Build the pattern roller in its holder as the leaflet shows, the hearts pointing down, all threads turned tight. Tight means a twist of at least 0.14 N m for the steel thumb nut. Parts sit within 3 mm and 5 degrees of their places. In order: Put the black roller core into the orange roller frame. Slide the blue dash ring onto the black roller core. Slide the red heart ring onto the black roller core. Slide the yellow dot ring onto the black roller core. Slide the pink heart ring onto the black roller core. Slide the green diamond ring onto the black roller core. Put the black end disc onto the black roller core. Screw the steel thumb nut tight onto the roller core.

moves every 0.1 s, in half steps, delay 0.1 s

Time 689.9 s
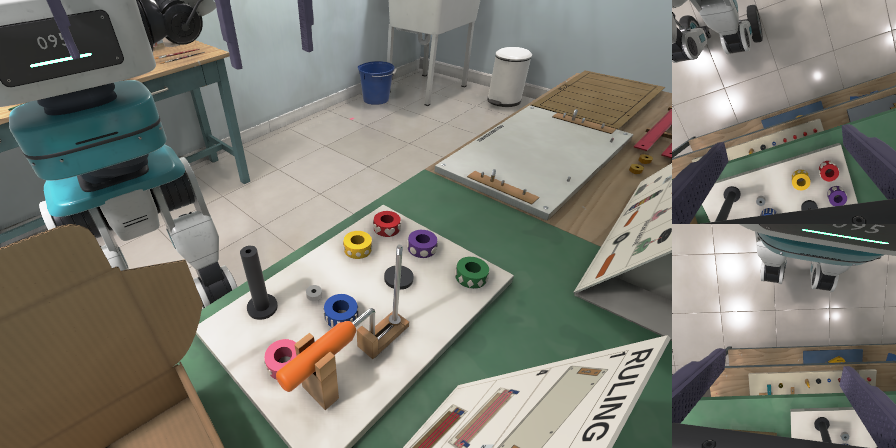C539 R385546405500600500585500553128e316493380 L471559441500600500585500553128e469501515

hold
B504500500
B515500500
B530500500
B544500500
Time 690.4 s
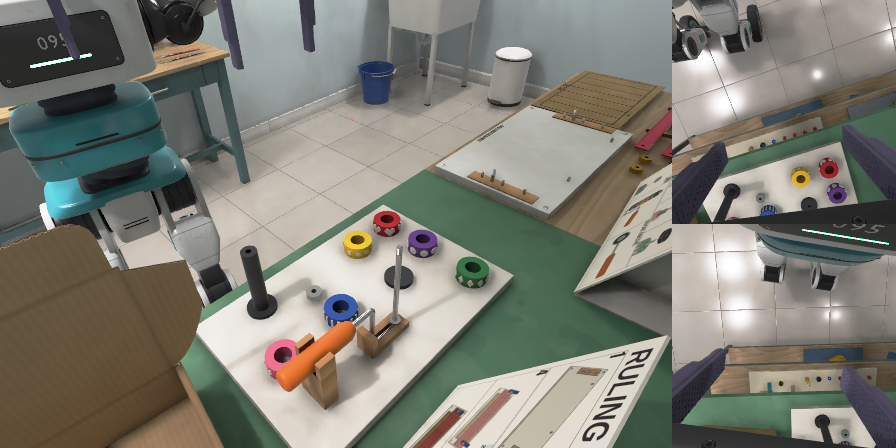C539 R388546400500600500584500553128e319493375 L474559436500600500585500553128e473501510

B553500500
B558500500
B557500499
B552500499
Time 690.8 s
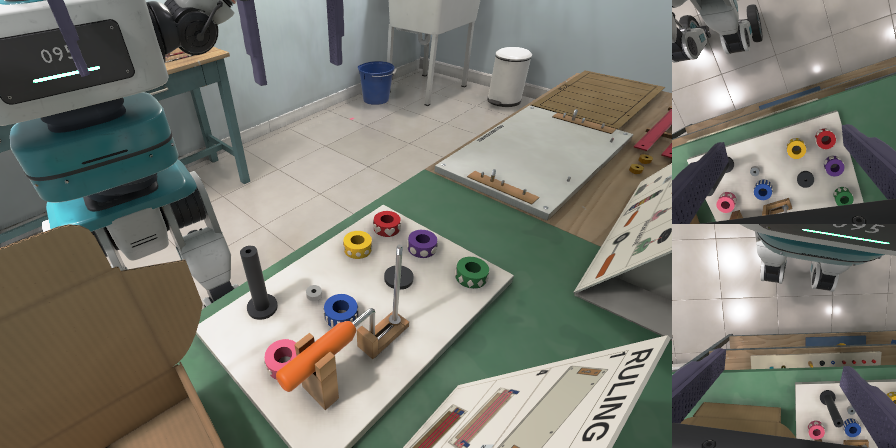C539 R402546379500600500585500553128e332493355 L488559415500600500585500553128e486501489

B543500500
B532500500
B517500500
hold
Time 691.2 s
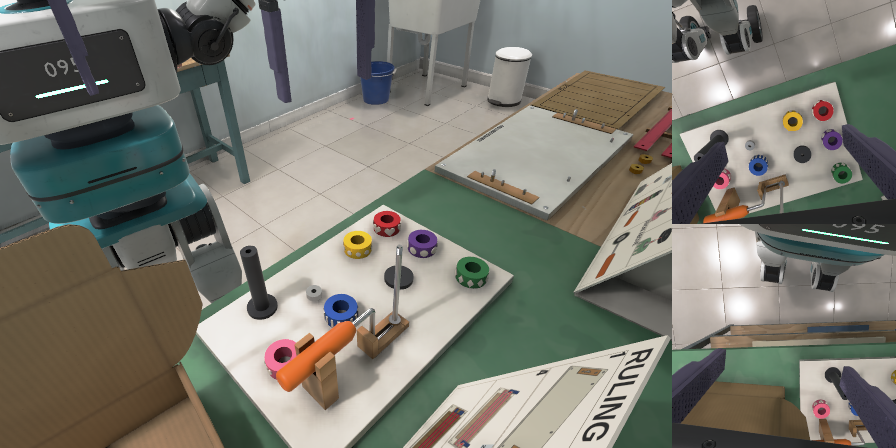C539 R410547366500600501585500553128e340494342 L496559402500600500585500553128e494501477

hold
hold
hold
hold
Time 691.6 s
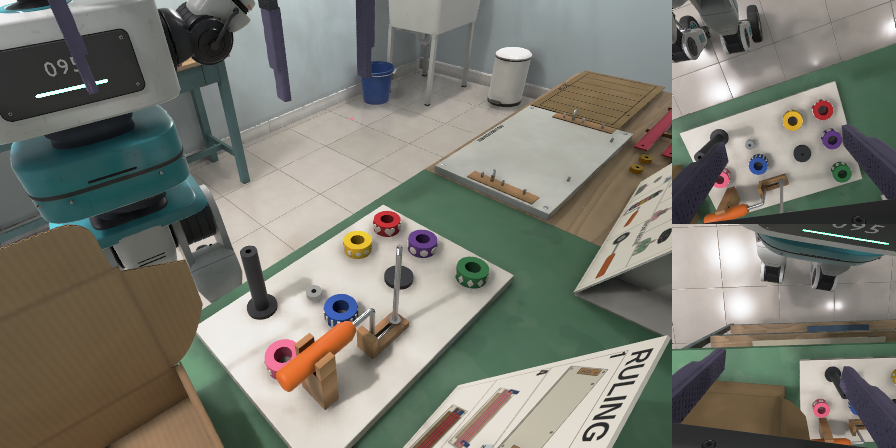C539 R409546367500600500585500553128e339493343 L495559403500600500585500553128e493501477

hold
hold
hold
L503500501498498501500
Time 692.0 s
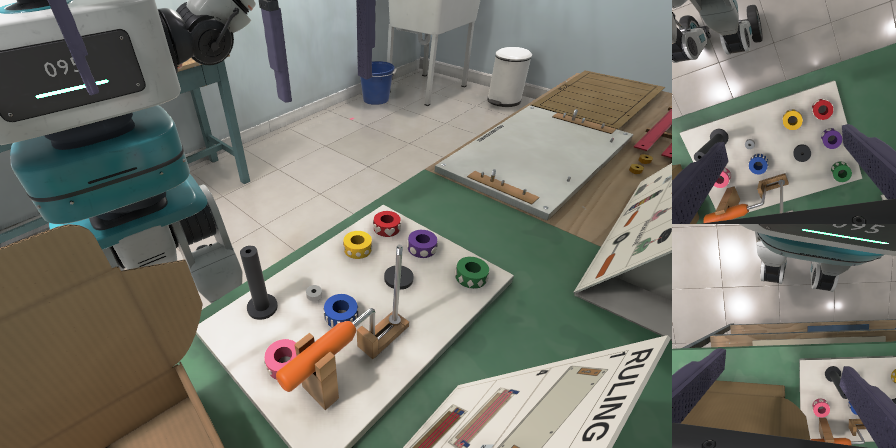C539 R409546367500600500585500553128e340493343 L495559403500600500585500553128e493501477

L506498501496494501500
L509496503494490502500
L513496505491486501500e498506521
L516496506489480502500e495506528
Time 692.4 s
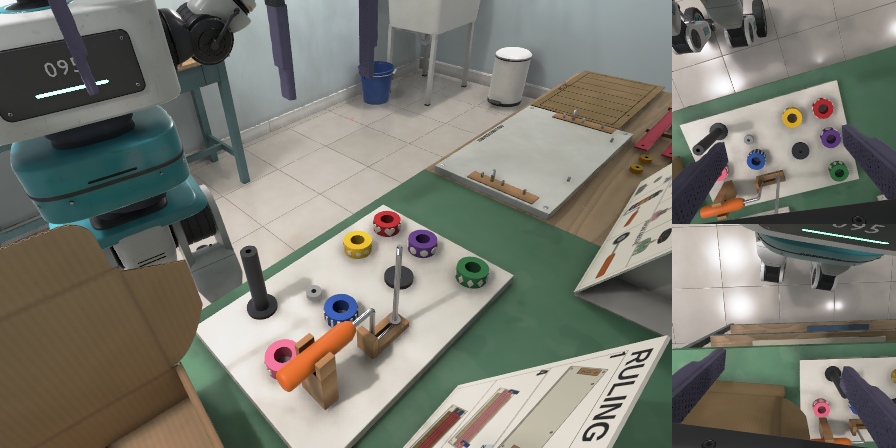C539 R409546367500600500585500553128e340493343 L497558403499600495581504559128e493502481

L519494506488476503500e497512531
L522494507486474505500e499520537
L526496506483472507500e498524540
L526496506480468509500e499528544
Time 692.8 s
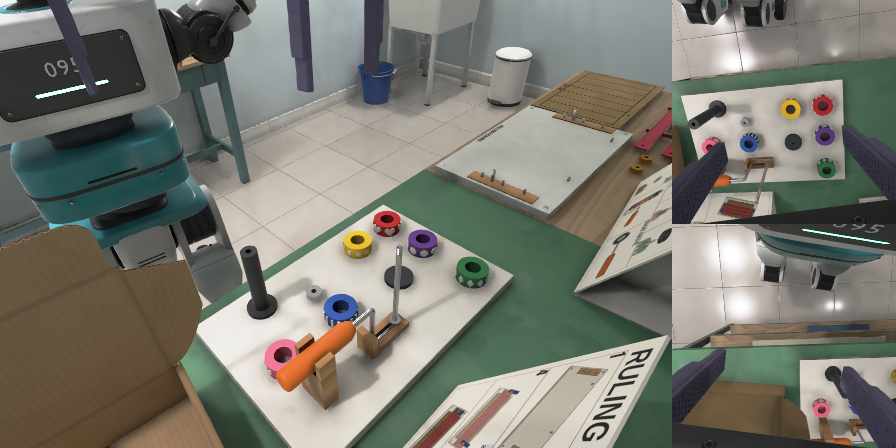C539 R409546367500600500585500553128e340494342 L502557405497599484567514573128e493506488

L525496505478466510500e500534546
L524498503477466513500e502540542
L523498499477464516500e503546539
L523500494476464519500e505550535
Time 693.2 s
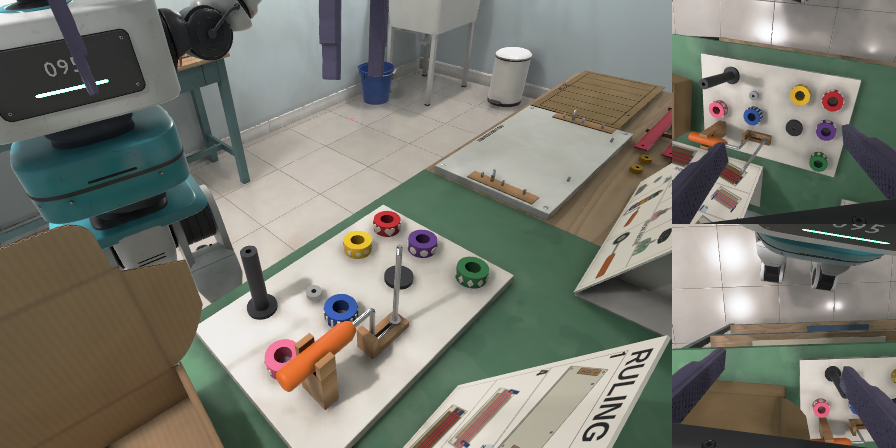C539 R409546367500600500585500553128e339494342 L507557405493594466543534584128e494515498

L519500489474466523500e508556533
L515502483474468525500e509558528
L509502474475470527500e512560518
L503500466476472529500e515562511
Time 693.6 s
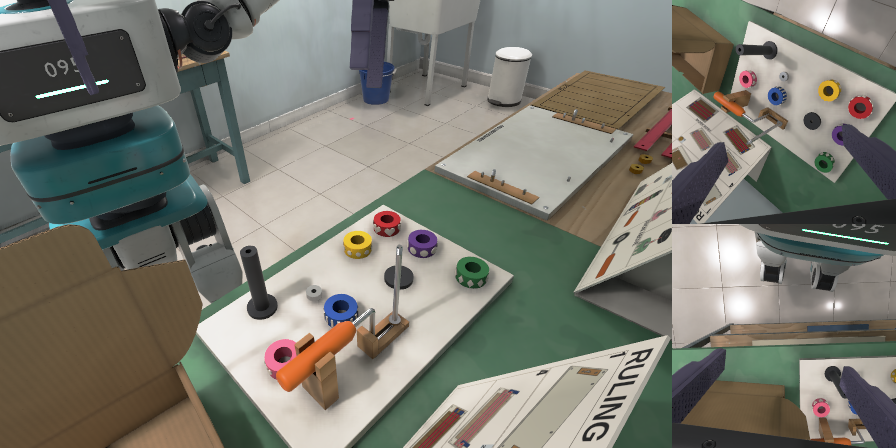C539 R409546367500600500585500553128e340494343 L510557401487583446514556582128e496528504

L498496458477474530500e518560502
L490494451477478533500e522562492
L484494445479482534500e525560483
L475498442486486536500e530556472
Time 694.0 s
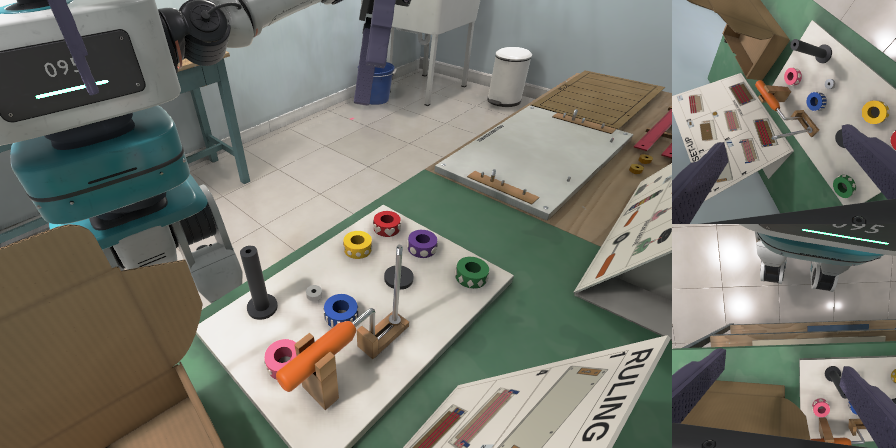C539 R409546367500600500585500553128e339494343 L509556391479568430484568571128e501542502

L462508441494488541500e530548460
L449520440504492541500e533546449
Re500498500 L439530443513496540500e533536439
Re501500502 L433532444520500537500e531522432
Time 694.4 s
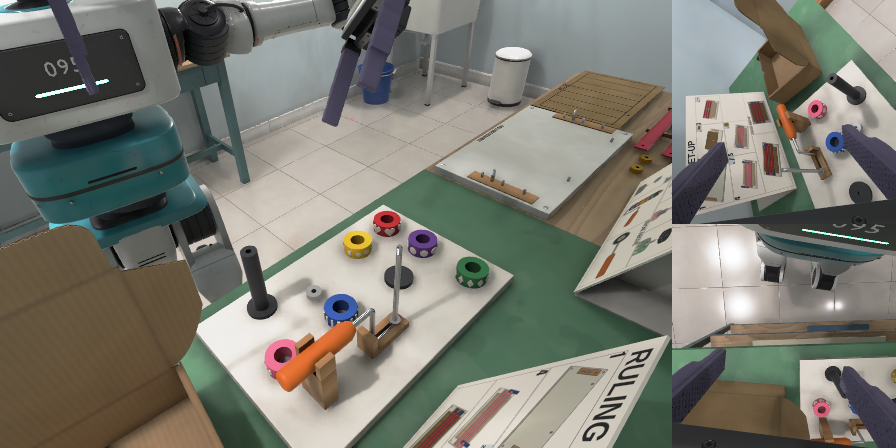C539 R409546367500600500585500553128e340493342 L498560378464561430460558571128e507552492

L423530444524500532500e532514422
L422530450527500525500e527500423
L424530460530500518500e521490428
Re499500498 L429526467530500511500e515478429
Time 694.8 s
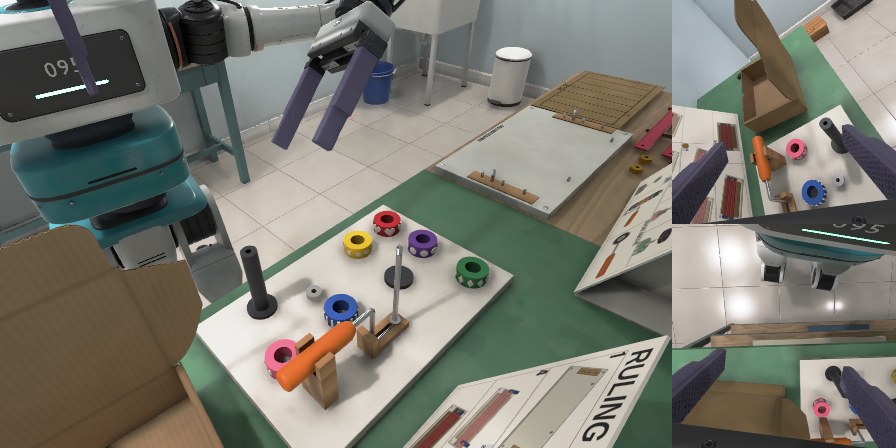C539 R409546367500600500585500553128e340493343 L481566368451566443451533581128e513552475

L435526472531498506500e510472433
L444526478530496501500e506468438
L453524484528496498500e502464443
L460524488527494494500e498460448
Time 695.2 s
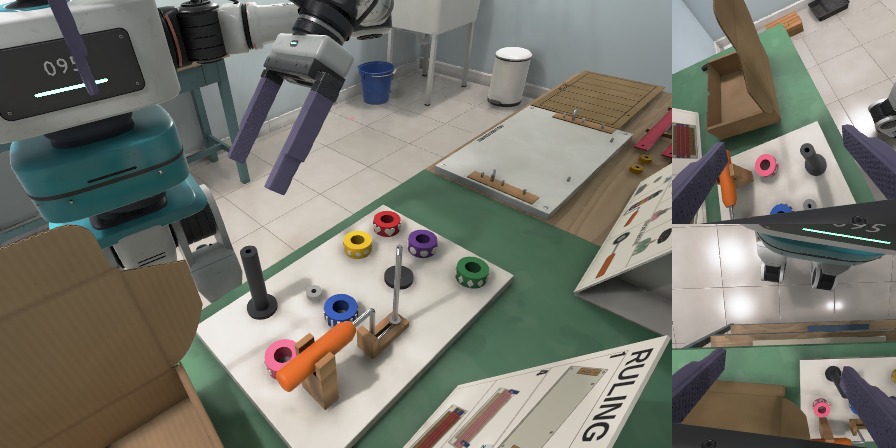C539 R409547367500600500585500553128e340493343 L469572363451577458449513585128e514545460

L470522492525492490500e495454457
L478520496522490490500e492456464
L484516499519490489500e491460470
L490516500516492489500e491466472
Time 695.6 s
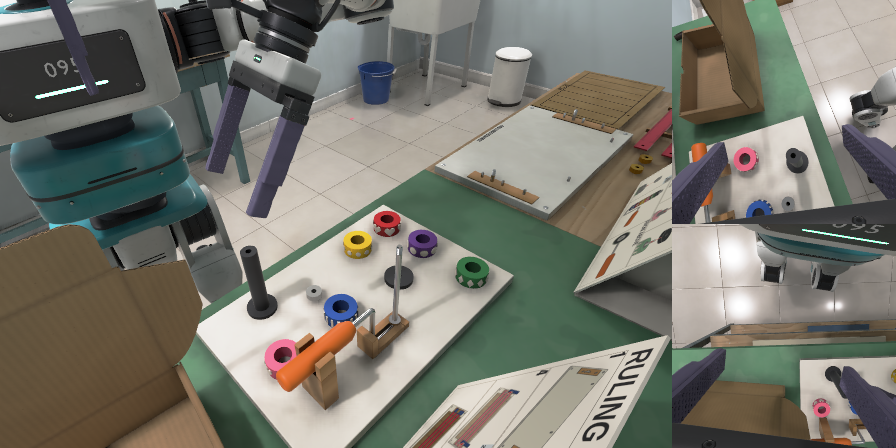C539 R409546367500600500585500553128e340493343 L463577362460587470443503582128e513536452

L494512499512492489500e491472477
L498510501510492490500e493476486
L498508501507494493500e493480486
L500504500505496497500e494486492
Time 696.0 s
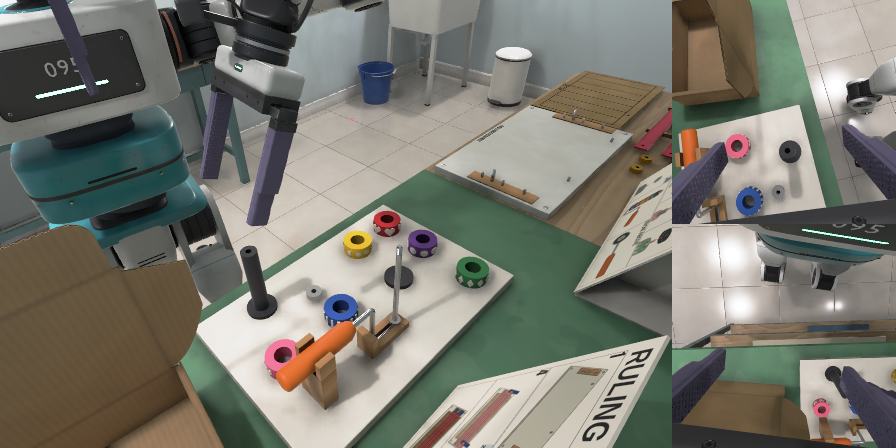C539 R409546367500600500585500553128e340493343 L463579362468591475439500579128e511530448

L500502500503498498500
hold
hold
L501520502
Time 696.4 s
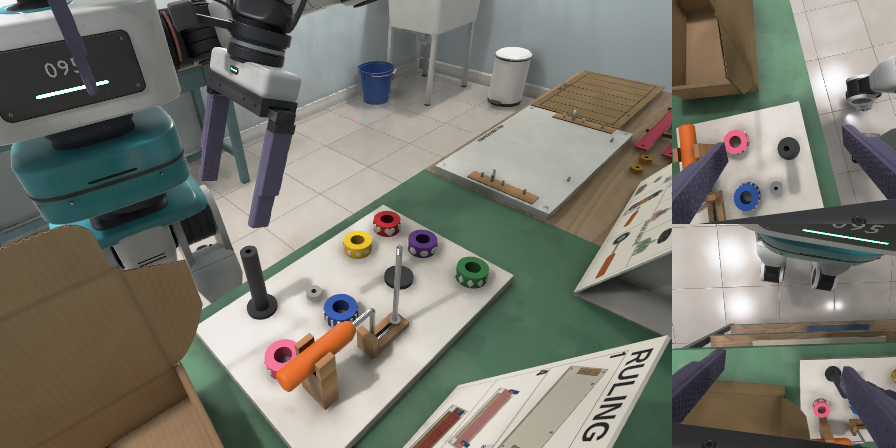C539 R409546367500600500585500553128e340494343 L463579362469592476438500579128e511529447

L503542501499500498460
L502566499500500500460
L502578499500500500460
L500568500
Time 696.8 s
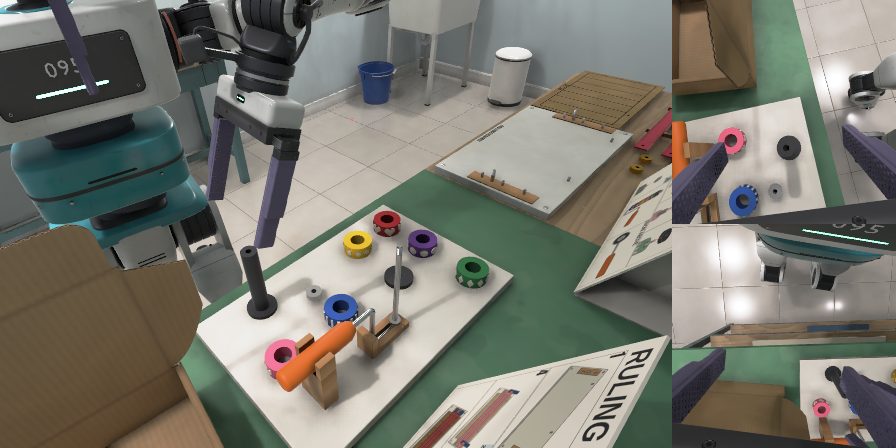C539 R409546367500600500585500553128e340494343 L463592362470592476438500579125e512535447

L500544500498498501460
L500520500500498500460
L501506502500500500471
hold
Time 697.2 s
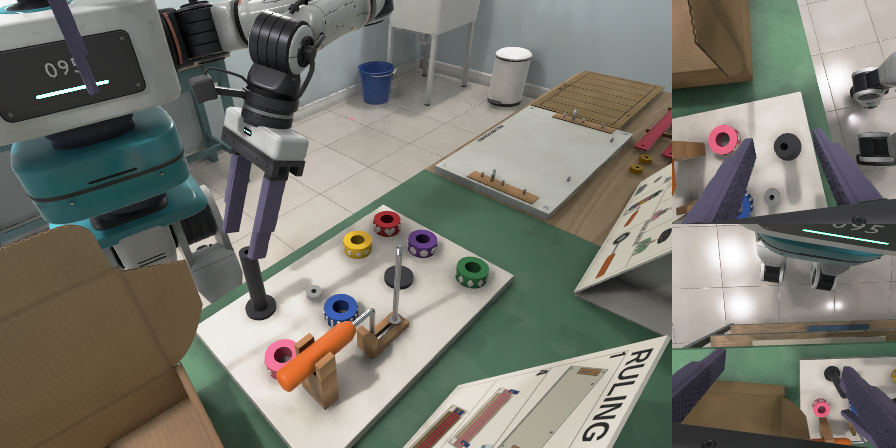C539 R409546367500600500585500553128e340494343 L463598362470592476438500578056e513537447

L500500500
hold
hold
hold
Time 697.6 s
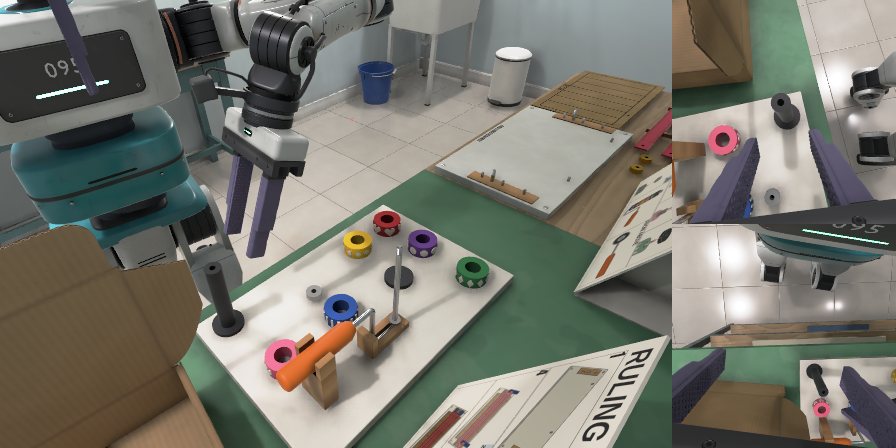C539 R409546367500600500585500553128e340494343 L463598362469592476438500578056e513537447

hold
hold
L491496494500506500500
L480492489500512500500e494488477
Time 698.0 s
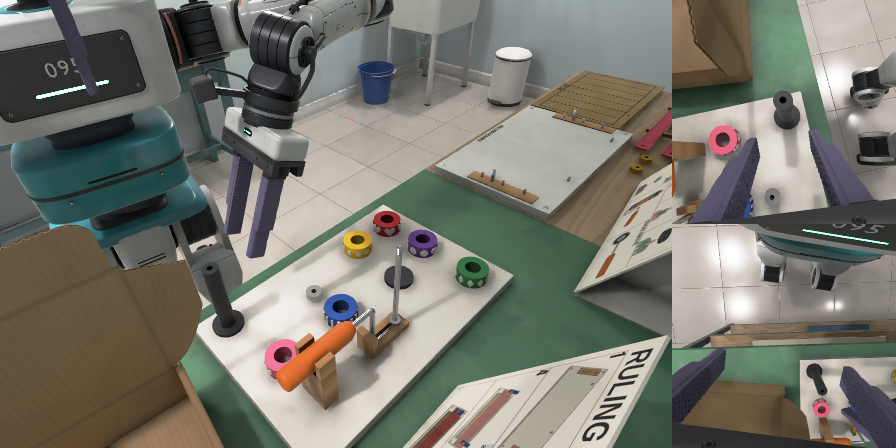C539 R409546367500600500585500553128e340494343 L462598361469592476439500579056e512537446

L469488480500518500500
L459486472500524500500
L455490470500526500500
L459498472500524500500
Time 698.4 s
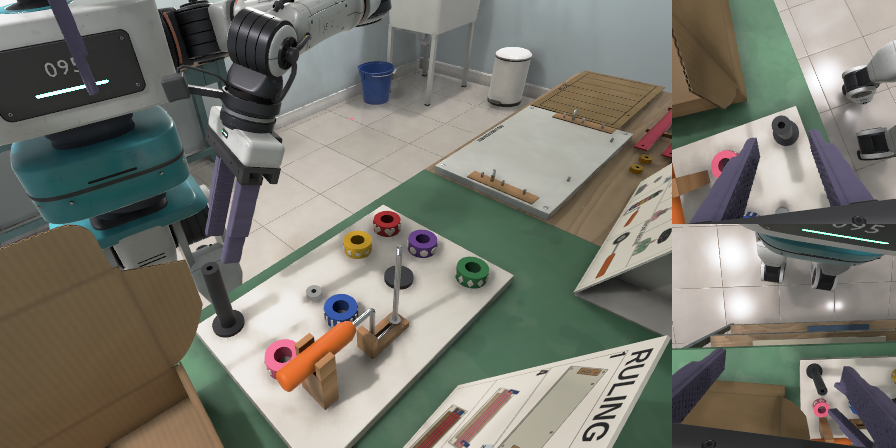C539 R409546367500600500585500553128e340493343 L454595356466592482453500588056e510535436

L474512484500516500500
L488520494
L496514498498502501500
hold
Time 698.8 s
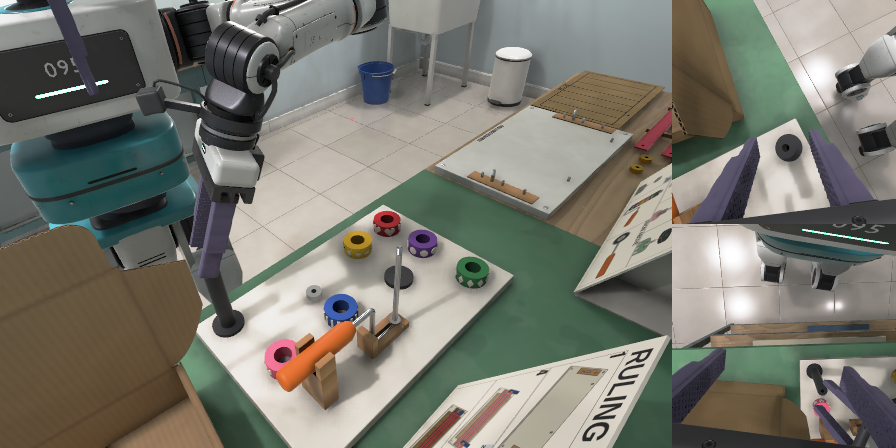C539 R409546367500600500585500553128e340493343 L450598354464592484460500592056e508536431

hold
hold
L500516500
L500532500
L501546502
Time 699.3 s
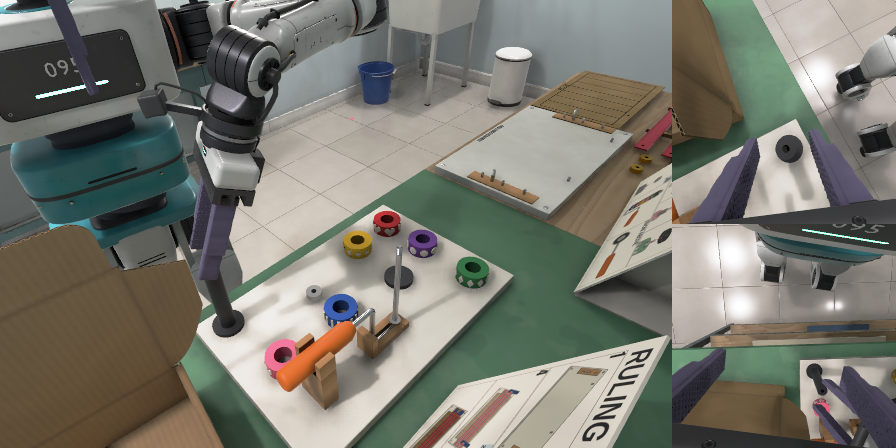C539 R409546367500600500585500553128e340493343 L450601354464592484460500592056e509538431

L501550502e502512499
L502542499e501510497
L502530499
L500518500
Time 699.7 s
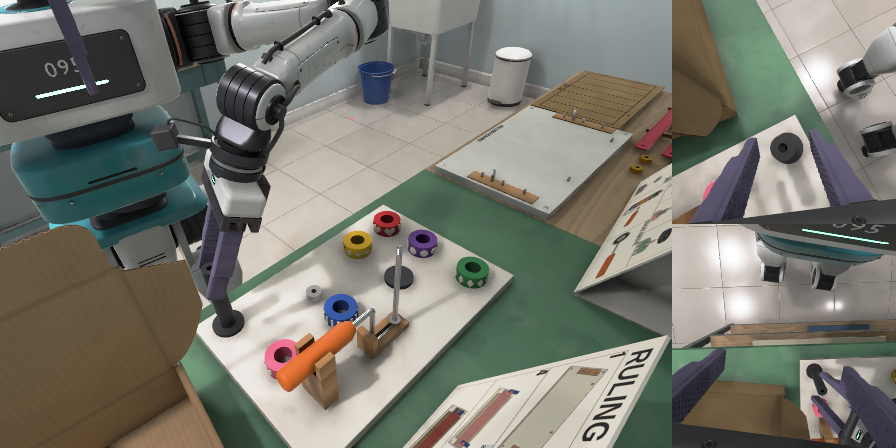C539 R409546367500600500585500553128e340493343 L450610354464592484460500592056e509541431

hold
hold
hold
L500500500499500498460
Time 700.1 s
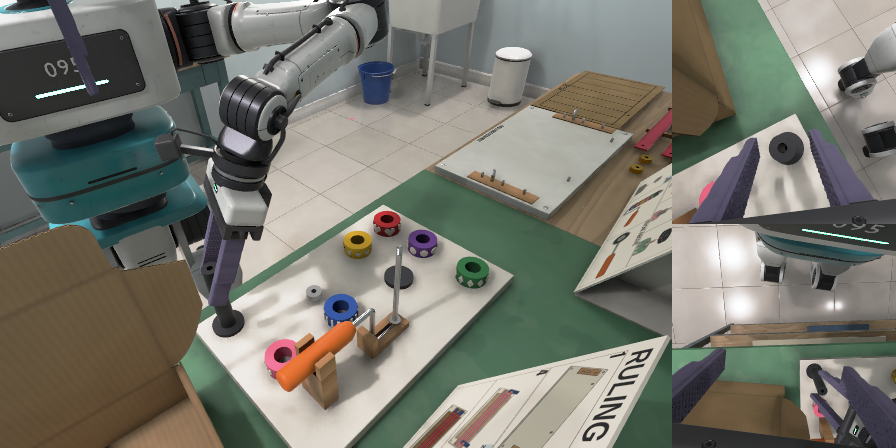C539 R409546367500600500585500553128e339493343 L450611354464592484460500592056e509541431

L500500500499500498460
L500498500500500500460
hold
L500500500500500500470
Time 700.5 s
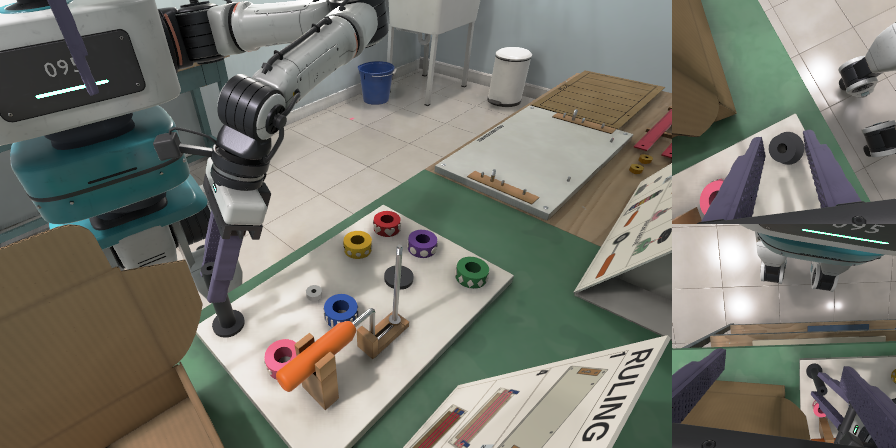C539 R409546367500600500585500553128e340493343 L450611354464592484460501592025e509541431

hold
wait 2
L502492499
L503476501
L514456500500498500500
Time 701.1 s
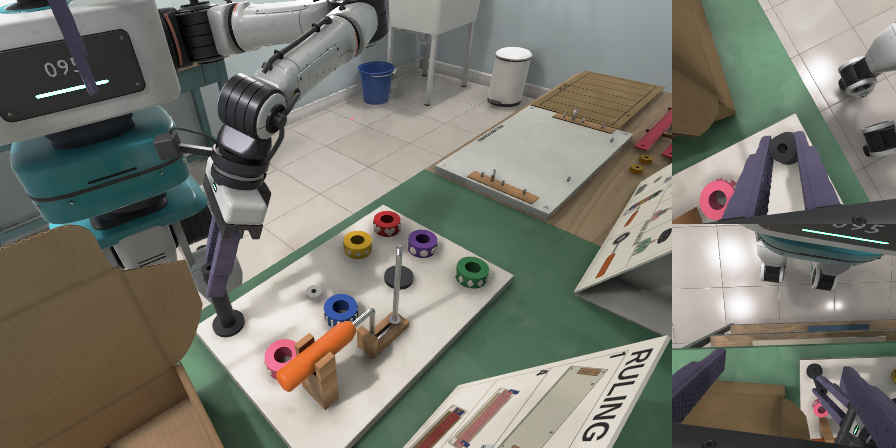C539 R409546367500600500585500553128e340493343 L451610354464592484460501592024e509540431

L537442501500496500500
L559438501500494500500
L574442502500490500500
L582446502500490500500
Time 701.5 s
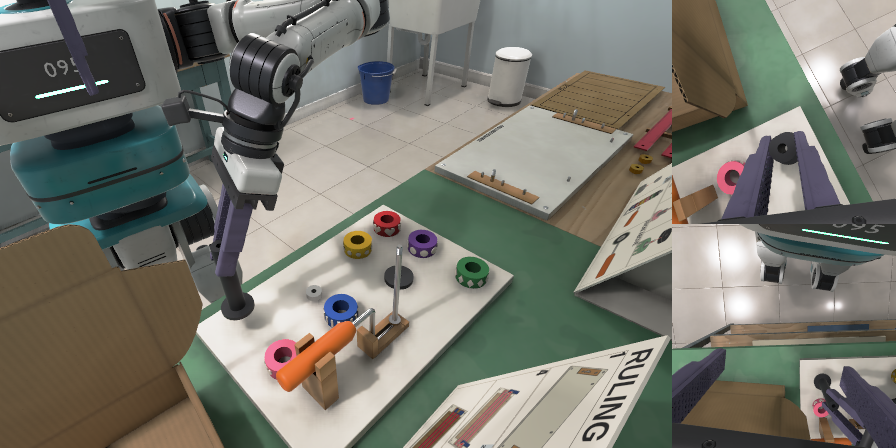C539 R409546367500600500585500553128e339493343 L460598354465592482457501590024e510537437

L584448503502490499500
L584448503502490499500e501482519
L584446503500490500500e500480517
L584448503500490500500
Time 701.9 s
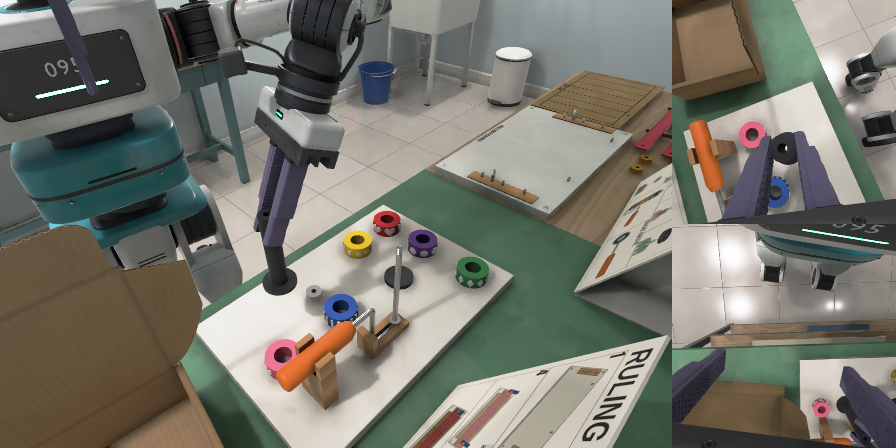C539 R409546367500600500585500553128e339493343 L479586354466592480450500586024e511534442

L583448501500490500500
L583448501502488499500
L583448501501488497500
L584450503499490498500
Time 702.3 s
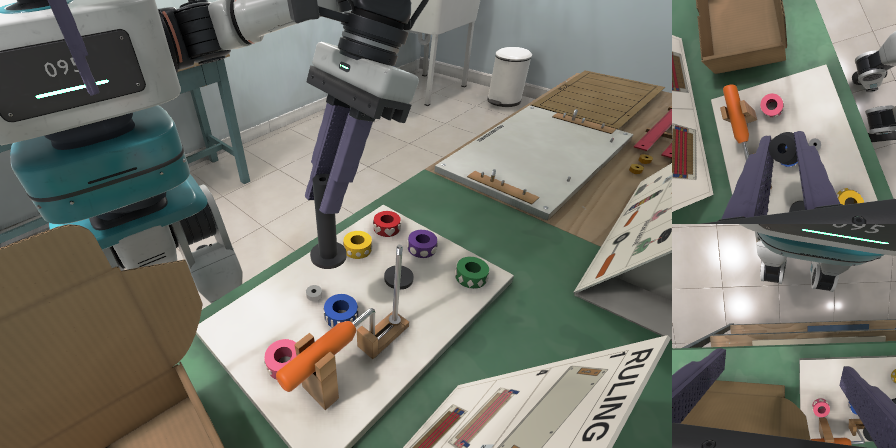C539 R409546367500600500585500553128e339493343 L497575355468592478443500582024e510531442

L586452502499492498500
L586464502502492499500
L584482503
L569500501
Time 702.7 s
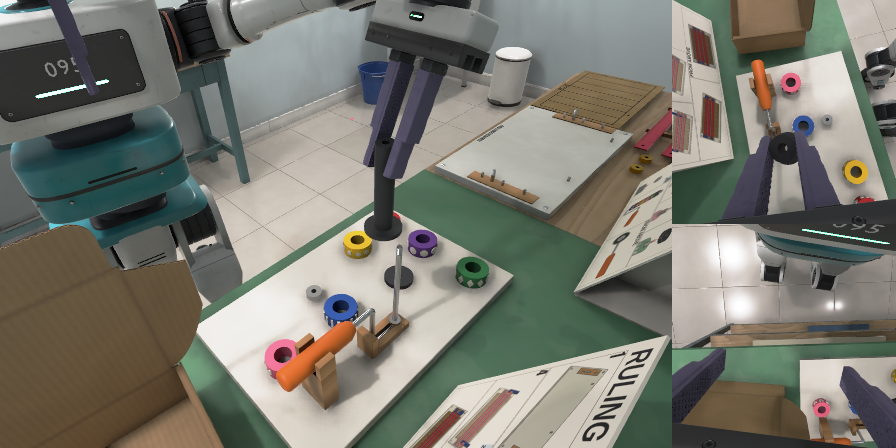C539 R409546367500600500585500553128e340493343 L516565355469592476438500579024e507528435

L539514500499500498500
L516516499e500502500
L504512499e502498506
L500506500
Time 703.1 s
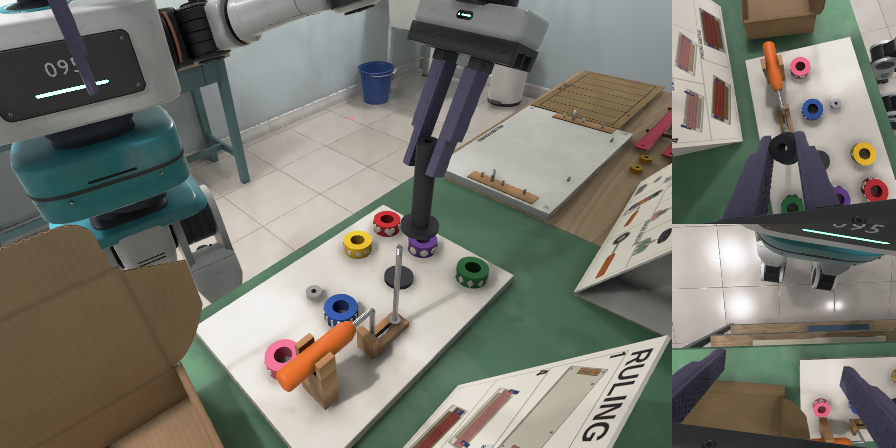C539 R409546367500600500585500553128e340493343 L523568355469592475438500578024e507528433

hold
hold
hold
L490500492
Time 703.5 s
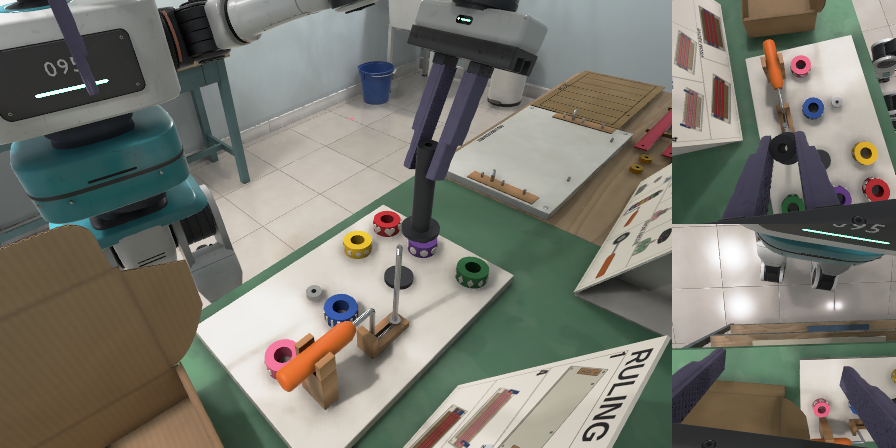C539 R409546367500600500585500553128e339493343 L523568355469592475438500578024e507529433

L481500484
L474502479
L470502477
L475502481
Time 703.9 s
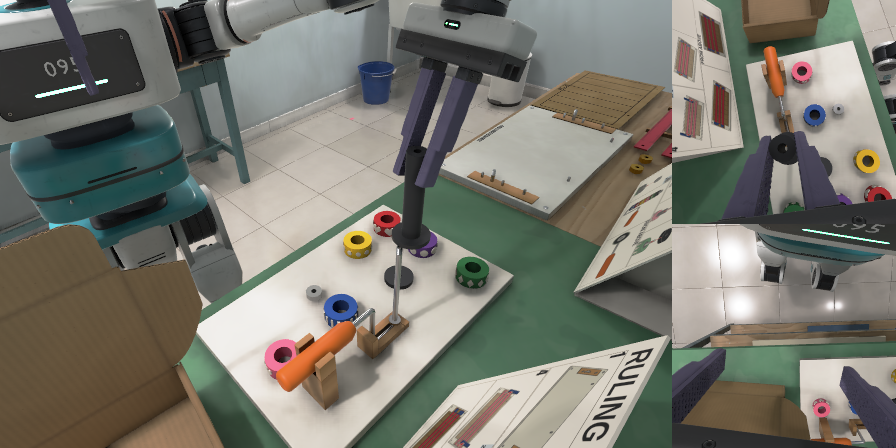C539 R409546367500600500585500553128e339493343 L518569351470592476438500578024e506529432

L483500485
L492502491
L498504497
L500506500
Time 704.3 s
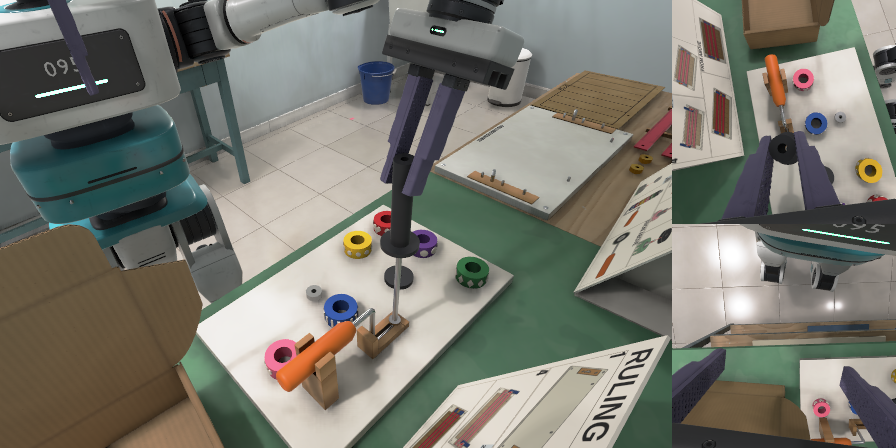C539 R409546367500600500585500553128e339493343 L516569349469592476438500578024e506529431

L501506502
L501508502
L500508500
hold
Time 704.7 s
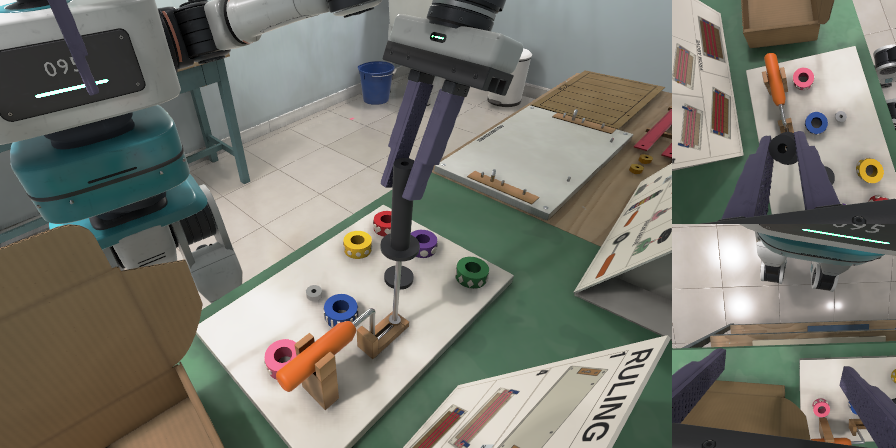C539 R409546367500600500585500553128e339493343 L516571349469592476438500579024e507530431

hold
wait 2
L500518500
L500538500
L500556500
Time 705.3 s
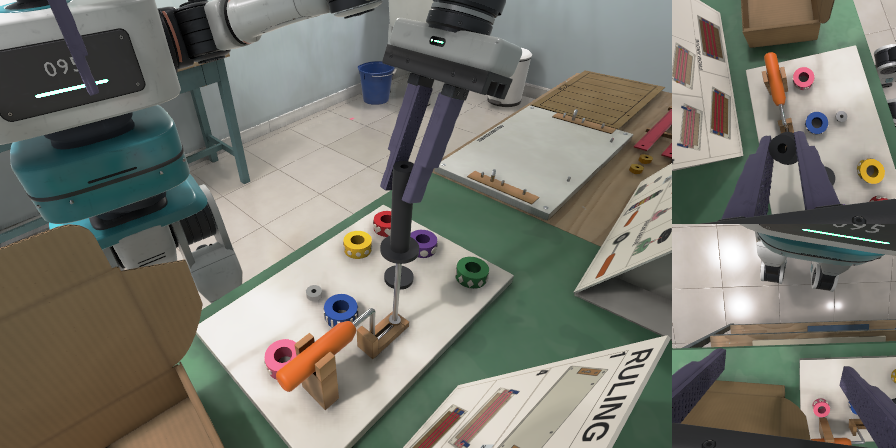C539 R409546367500600500585500553128e339493343 L516574349470592475438500578024e508532432

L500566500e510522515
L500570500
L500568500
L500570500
